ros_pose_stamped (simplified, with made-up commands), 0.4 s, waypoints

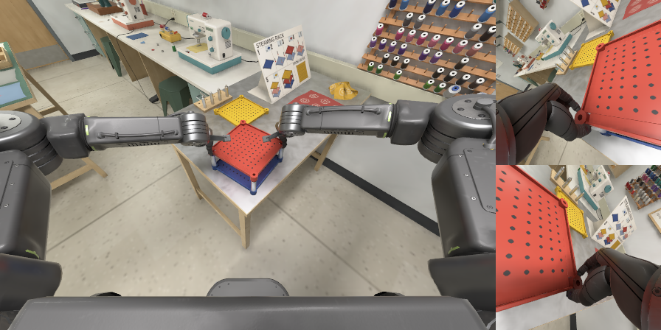R 594 -130 108, 4 -22 -97, 99 15 0, 12, tips 13 22 104, 13 54 105, 6 38 53, -9 36 47, -18 35 43. L 556 132 108, 1 -1 -100, -99 -14 -1, 12, tips 13 -21 104, 13 -53 106, 5 -38 53, -9 -36 47, -18 -35 43. Base. Head 0 52. Camera 130 0 564, 61 0 -79, 0 -100 0
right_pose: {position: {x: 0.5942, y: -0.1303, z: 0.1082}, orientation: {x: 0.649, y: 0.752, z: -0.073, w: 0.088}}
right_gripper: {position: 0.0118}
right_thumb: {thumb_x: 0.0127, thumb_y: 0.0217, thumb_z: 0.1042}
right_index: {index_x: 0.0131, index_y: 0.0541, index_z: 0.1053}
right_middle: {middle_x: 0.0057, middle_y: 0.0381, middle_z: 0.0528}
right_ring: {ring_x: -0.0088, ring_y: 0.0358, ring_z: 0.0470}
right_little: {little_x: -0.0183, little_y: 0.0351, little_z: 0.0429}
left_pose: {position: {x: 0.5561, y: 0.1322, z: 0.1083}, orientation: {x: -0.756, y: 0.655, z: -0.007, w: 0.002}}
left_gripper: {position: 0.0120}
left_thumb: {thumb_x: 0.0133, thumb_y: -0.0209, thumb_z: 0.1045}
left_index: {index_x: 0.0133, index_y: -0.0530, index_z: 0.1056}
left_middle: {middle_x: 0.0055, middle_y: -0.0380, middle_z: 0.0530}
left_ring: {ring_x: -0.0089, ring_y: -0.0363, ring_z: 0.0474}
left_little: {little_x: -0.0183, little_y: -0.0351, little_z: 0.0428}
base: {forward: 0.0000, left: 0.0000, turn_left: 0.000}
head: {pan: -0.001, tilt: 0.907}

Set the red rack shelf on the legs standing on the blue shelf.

right_pose: {position: {x: 0.5943, y: -0.1301, z: 0.1031}, orientation: {x: 0.650, y: 0.752, z: -0.073, w: 0.088}}
right_gripper: {position: 0.0000}
right_thumb: {thumb_x: 0.0144, thumb_y: 0.0317, thumb_z: 0.1020}
right_index: {index_x: 0.0138, index_y: 0.0438, index_z: 0.1024}
right_middle: {middle_x: 0.0057, middle_y: 0.0382, middle_z: 0.0528}
right_ring: {ring_x: -0.0090, ring_y: 0.0360, ring_z: 0.0468}
right_little: {little_x: -0.0179, little_y: 0.0349, little_z: 0.0434}
left_pose: {position: {x: 0.5562, y: 0.1319, z: 0.1034}, orientation: {x: -0.756, y: 0.655, z: -0.008, w: 0.002}}
left_gripper: {position: 0.0000}
left_thumb: {thumb_x: 0.0158, thumb_y: -0.0319, thumb_z: 0.1021}
left_index: {index_x: 0.0147, index_y: -0.0428, index_z: 0.1025}
left_middle: {middle_x: 0.0055, middle_y: -0.0380, middle_z: 0.0529}
left_ring: {ring_x: -0.0086, ring_y: -0.0360, ring_z: 0.0477}
left_little: {little_x: -0.0180, little_y: -0.0352, little_z: 0.0428}
